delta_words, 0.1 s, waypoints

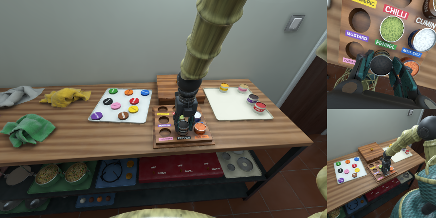R 90 488 448, 0 100 0, 100 0 7, 51. Base. Head 1 41. Camera 1382, 0 66 75, 100 0 0

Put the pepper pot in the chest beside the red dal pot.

R down 7 close 10 E498500
